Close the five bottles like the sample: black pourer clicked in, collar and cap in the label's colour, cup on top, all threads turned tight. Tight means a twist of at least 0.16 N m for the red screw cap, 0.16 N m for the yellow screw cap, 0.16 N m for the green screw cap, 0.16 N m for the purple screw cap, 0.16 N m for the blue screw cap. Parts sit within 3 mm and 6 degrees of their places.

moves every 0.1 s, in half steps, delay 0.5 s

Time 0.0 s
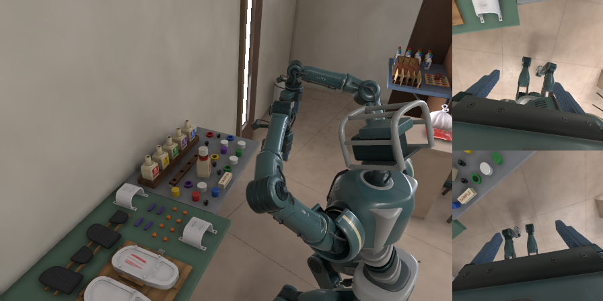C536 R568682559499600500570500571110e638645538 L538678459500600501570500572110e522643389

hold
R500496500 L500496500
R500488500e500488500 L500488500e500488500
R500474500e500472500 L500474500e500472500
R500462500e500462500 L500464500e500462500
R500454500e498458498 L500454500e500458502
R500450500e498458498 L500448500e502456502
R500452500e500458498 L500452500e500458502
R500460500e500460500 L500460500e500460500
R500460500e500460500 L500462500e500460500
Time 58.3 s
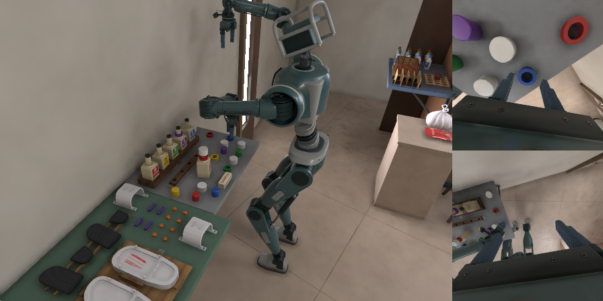C536 R499643689499600500543500590110e572607687 L502748621498600501476499597054e478671553

L500524500
L500514500
hold
L500500500
L500500500500500500482
hold
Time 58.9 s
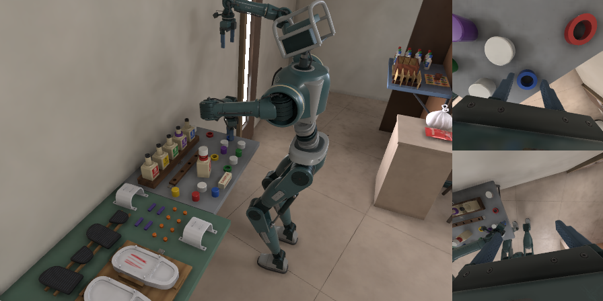C536 R499643689499600500543500590110e572607687 L502754621499600499476500597054e479675554

hold
hold
hold
L500500500500500500496
hold
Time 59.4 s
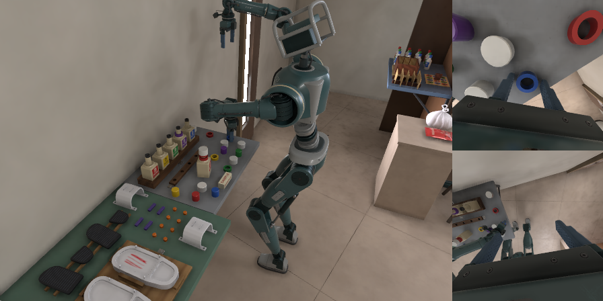C536 R500642689499600500543500590110e572607687 L502755621499600499476500597045e479675555

hold
L500488500
L498474498
L481456497
L463442494
L438432491
L417428486
L405426484
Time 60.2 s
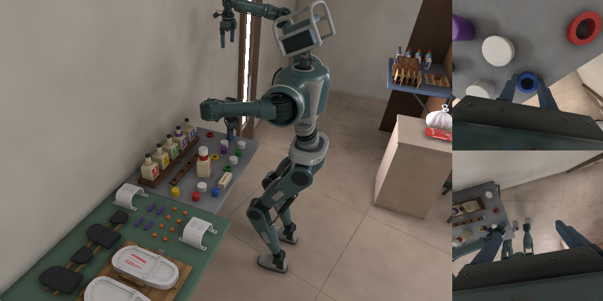C536 R500643689499600500543500590110e572607687 L501751621499600500476500597040e479673554

L402426480
L402426480
L400426481
L402430480
L404436480
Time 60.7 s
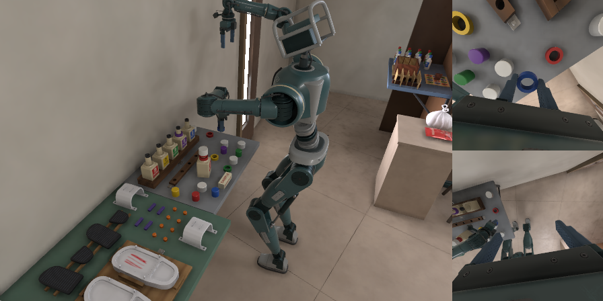C536 R499643689499600500543500590110e572607687 L483734618499600500476500597040e476663545

L412454483
L425474485
L444486488
L467496493
L486504498
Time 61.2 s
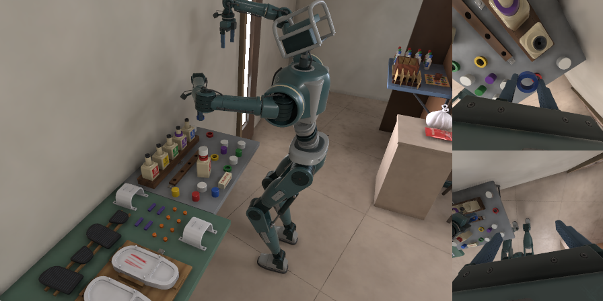C536 R500643689499600500543500590110e572607687 L457714612500600500476500597040e476655540

L496510501
L500510500
L500506500
L500504500
hold
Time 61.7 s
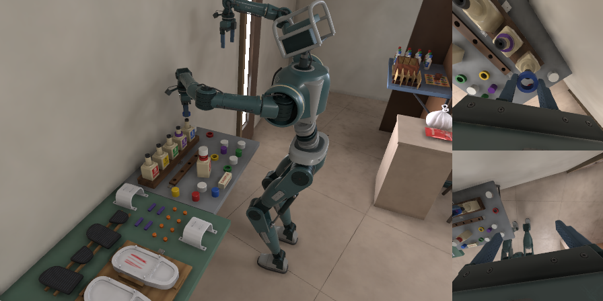C536 R500642689499600500543500590110e572607687 L444711610500600500476500597040e476654542

hold
hold
L502510500
L502522500
L502534500
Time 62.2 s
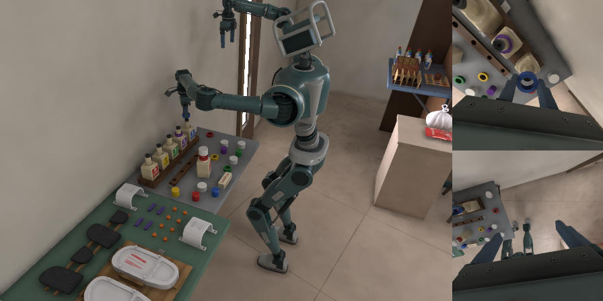C536 R499643689499600500543500590110e572607687 L444712610500600500476500597040e476655542

L500542500
L500546500
L500546500
L500538500502498500500
L500530500
L500518500
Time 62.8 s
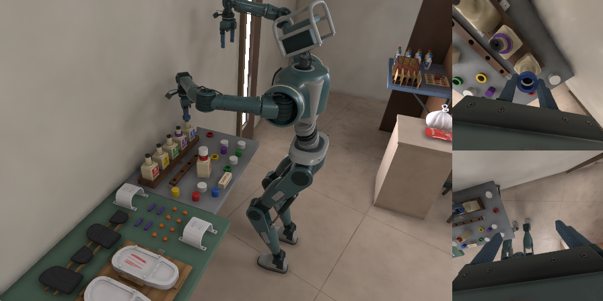C536 R500643689499600500543500590110e572607687 L444719610500600500476500597040e476658542

L500512500500502500514
hold
hold
hold
hold
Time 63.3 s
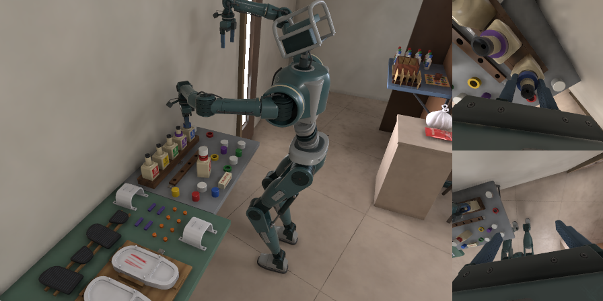C536 R499642689499600500543500590110e572607687 L444728610500600500475500597040e476663543

hold
L500490500
L502478500
L509466503
L517464504500500500503
L534484509e501480494
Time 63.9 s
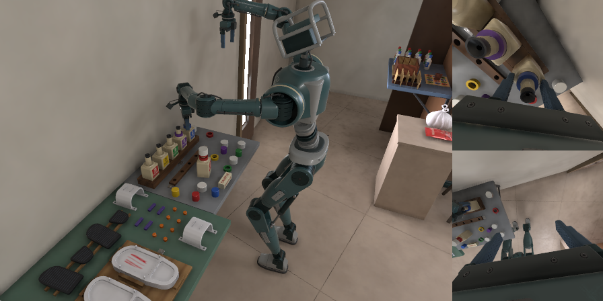C536 R500643689499600500543500590110e572607687 L444729610500600500476500597054e476663543

L553512516e500496498
L563540531e502516512
L567560544
L569576552500500500500
L563576555
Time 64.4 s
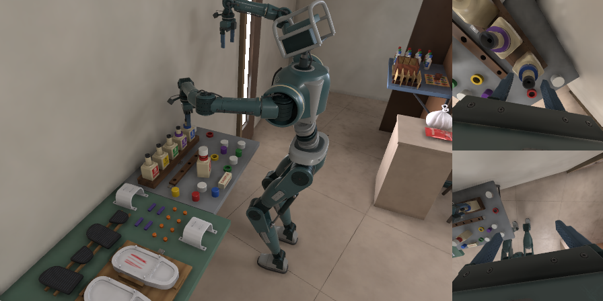C536 R500643689499600500543500590110e572607687 L448722611500600500476499597057e476659541

L554568550
L541554540
L526536526
L517522516
L509512507
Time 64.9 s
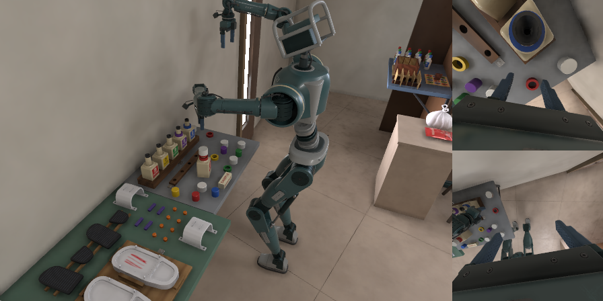C536 R500643689499600500543500590110e572607687 L467740624499600500476500597057e477667550

L502506502
hold
hold
hold
L500514500
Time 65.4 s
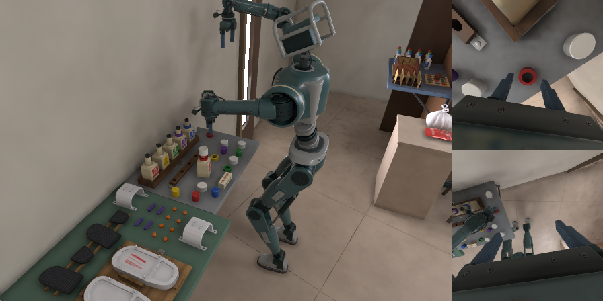C536 R500643689499600500543500590110e572607687 L473748629499600500476500597057e480672558

L500528500
L500532500498500502500
L500526500
L500516500500500500500
hold
hold
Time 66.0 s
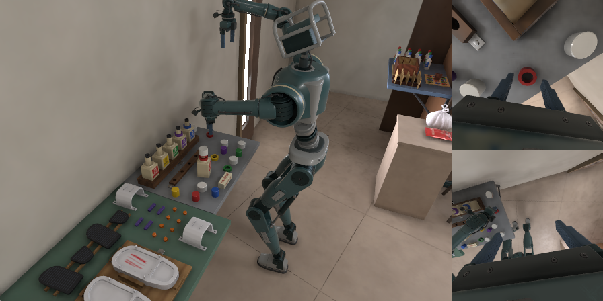C536 R500642689499600500543500590110e572607687 L473751629500600500476500597057e480674558

L500498500500500500479
hold
L500500500
hold
hold
